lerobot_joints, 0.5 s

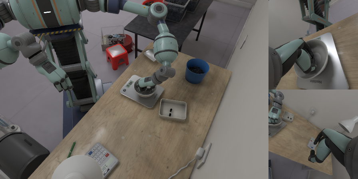R joints 86 22 -73 106 -115 78 -137, 519 50 282, 0 0 -100, 76 65 0, 14, tips 17 26 106, 17 68 108, 6 43 74, -10 40 66. L joints 71 70 -95 80 124 -78 -115, 427 423 28, 0 0 -100, 40 91 0, 2, tips 17 -33 106, 19 -57 108, 6 -44 65, -10 -42 58. Torso joints 418. Camera 1041 231 866, -60 13 -79, 22 97 -1
{"right_j1.pos": 86.4, "right_j2.pos": 21.5, "right_j3.pos": -73.0, "right_j4.pos": 106.0, "right_j5.pos": -114.6, "right_j6.pos": 78.5, "right_j7.pos": -137.2, "right_grip.pos": 15, "right_thumb_x.pos": 17.1, "right_thumb_y.pos": 26.5, "right_thumb_z.pos": 106.4, "right_index_x.pos": 17.3, "right_index_y.pos": 67.6, "right_index_z.pos": 107.9, "right_middle_x.pos": 6.2, "right_middle_y.pos": 43.2, "right_middle_z.pos": 73.9, "right_ring_x.pos": -9.9, "right_ring_y.pos": 40.3, "right_ring_z.pos": 65.6, "left_j1.pos": 71.1, "left_j2.pos": 69.6, "left_j3.pos": -95.1, "left_j4.pos": 80.2, "left_j5.pos": 124.2, "left_j6.pos": -77.6, "left_j7.pos": -114.6, "left_grip.pos": 2, "left_thumb_x.pos": 17.4, "left_thumb_y.pos": -33.3, "left_thumb_z.pos": 106.1, "left_index_x.pos": 18.9, "left_index_y.pos": -57.0, "left_index_z.pos": 108.2, "left_middle_x.pos": 6.5, "left_middle_y.pos": -44.5, "left_middle_z.pos": 64.7, "left_ring_x.pos": -9.8, "left_ring_y.pos": -42.0, "left_ring_z.pos": 57.7, "t1.pos": 418.1}

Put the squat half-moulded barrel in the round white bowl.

{"right_j1.pos": 86.4, "right_j2.pos": 21.5, "right_j3.pos": -73.0, "right_j4.pos": 106.1, "right_j5.pos": -114.6, "right_j6.pos": 78.5, "right_j7.pos": -137.2, "right_grip.pos": 14, "right_thumb_x.pos": 17.1, "right_thumb_y.pos": 26.6, "right_thumb_z.pos": 106.3, "right_index_x.pos": 16.9, "right_index_y.pos": 67.8, "right_index_z.pos": 107.8, "right_middle_x.pos": 6.2, "right_middle_y.pos": 43.3, "right_middle_z.pos": 73.8, "right_ring_x.pos": -9.9, "right_ring_y.pos": 40.3, "right_ring_z.pos": 65.7, "left_j1.pos": 78.8, "left_j2.pos": 75.4, "left_j3.pos": -89.1, "left_j4.pos": 87.8, "left_j5.pos": 124.1, "left_j6.pos": -86.6, "left_j7.pos": -104.1, "left_grip.pos": 11, "left_thumb_x.pos": 17.4, "left_thumb_y.pos": -28.4, "left_thumb_z.pos": 106.0, "left_index_x.pos": 17.7, "left_index_y.pos": -64.2, "left_index_z.pos": 108.1, "left_middle_x.pos": 6.5, "left_middle_y.pos": -43.2, "left_middle_z.pos": 72.4, "left_ring_x.pos": -9.8, "left_ring_y.pos": -40.7, "left_ring_z.pos": 64.2, "t1.pos": 418.1}
